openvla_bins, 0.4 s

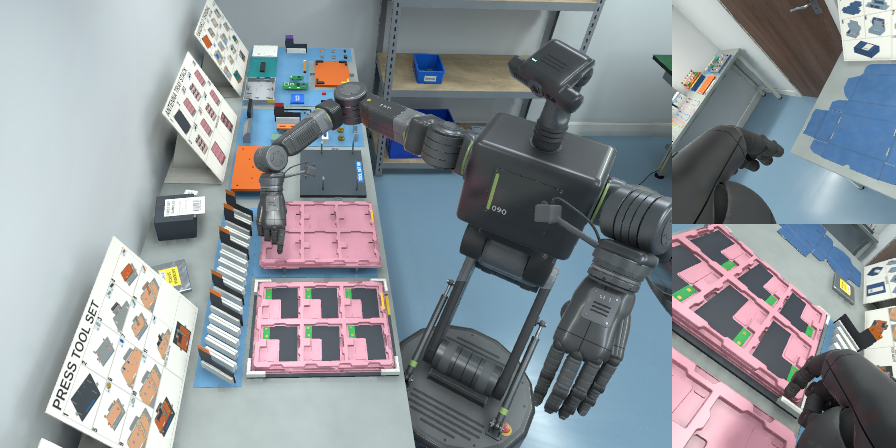R -152 45 1429, -2 74 67, 7 67 -74, 38, tips 16 11 115, 15 86 122, 6 44 74, -10 40 66, -21 39 60. L 293 191 709, -4 74 67, 53 -56 64, 96, tips 15 12 123, 21 -106 124, 4 -106 125, -13 -107 122, -28 -104 102. Base. Camera 1095, 4 -74 -67

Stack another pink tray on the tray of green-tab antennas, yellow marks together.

151 115 147 126 129 130 48 129 134 127 129 116 121 128 128 128 128 128 128 128 128 128 128 128 128 128 128 128 255 128 128 128 128 128 128 128 128 128 128 128 128 128 128 128 128 128 128
